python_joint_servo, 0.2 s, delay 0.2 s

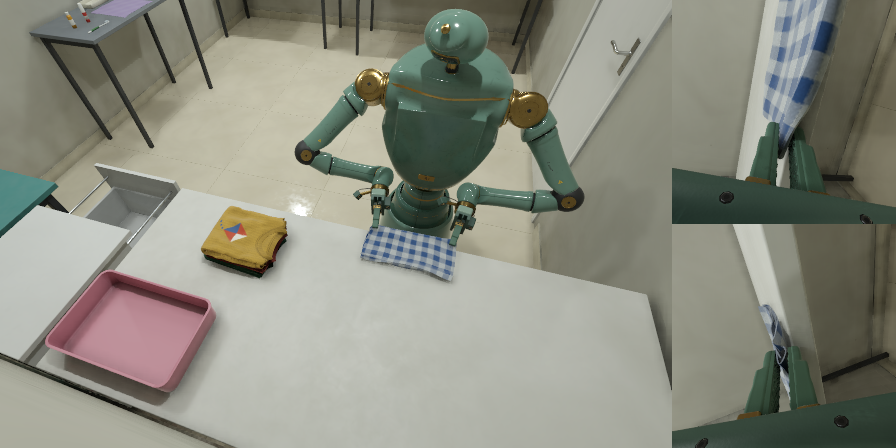R joints 53 42 -113 128 -15 -111 52, 402 -130 13, 97 15 -21, -22 2 -98, 10. L joints 41 45 -99 128 -25 -100 40, 399 133 11, 97 -14 -21, -21 1 -98, 12. Torso joints 262. Base. Camera 1147 4 964, -59 -22 -78, -31 95 -3
right.servo_j([0.934, 0.738, -1.977, 2.240, -0.269, -1.929, 0.914])
right.gripper.move(0.010)
left.servo_j([0.707, 0.788, -1.735, 2.239, -0.431, -1.746, 0.697])
left.gripper.move(0.012)
torso.move(0.262)
base.move(0.000, 0.000, 0.000)

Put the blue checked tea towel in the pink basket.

right.servo_j([0.940, 0.725, -1.999, 2.218, -0.266, -1.942, 0.942])
right.gripper.move(0.006)
left.servo_j([0.697, 0.781, -1.742, 2.214, -0.456, -1.743, 0.716])
left.gripper.move(0.006)
